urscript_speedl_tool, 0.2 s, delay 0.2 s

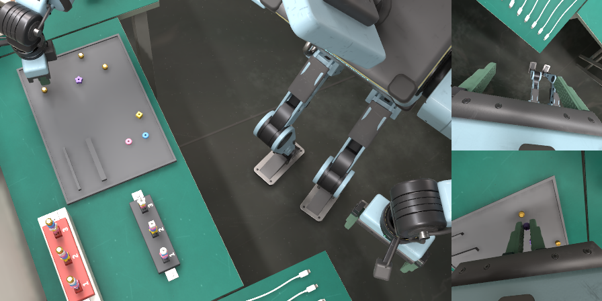R -366 1241 704, 0 100 0, -27 0 96, 13. L 314 1043 268, 0 100 0, -77 0 64, 110. Base. Camera 2099, 4 92 39, 100 -4 0

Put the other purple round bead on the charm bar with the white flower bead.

speedl(in_tool([-0.080, -0.210, -0.038, 0.00, 0.01, -0.12]), a=5) # right
rq_move(231) # right
speedl(in_tool([0.000, 0.000, 0.000, 0.00, 0.00, 0.00]), a=5) # left
rq_move(0) # left
set_base([0.000, 0.000, 0.00])
